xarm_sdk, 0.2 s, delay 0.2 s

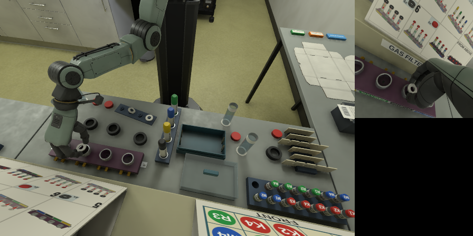R 630 -388 69, -1 0 -100, 91 -42 -1, 27, tips 20 32 148, 30 78 149, 8 78 149, -14 50 69. Base. Camera 908 -61 622, -57 5 -82, 7 100 2
arm.set_servo_cartesian([630.1, -387.9, 69.4, -179.6, 0.1, 65.1])
arm.set_gripper_position(199)
arm.move_thumb(19.9, 32.3, 148.2)
arm.move_index(30.3, 78.4, 149.4)
arm.move_middle(7.7, 78.5, 149.1)
arm.move_ring(-14.1, 50.2, 68.9)
base.move(0.0, 0.0, 0.0)

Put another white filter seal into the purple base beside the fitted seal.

arm.set_servo_cartesian([630.3, -387.0, 58.0, -179.7, 0.1, 65.1])
arm.set_gripper_position(201)
arm.move_thumb(19.9, 31.4, 148.2)
arm.move_index(30.4, 79.5, 149.5)
arm.move_middle(7.7, 79.5, 149.1)
arm.move_ring(-14.1, 49.3, 68.8)
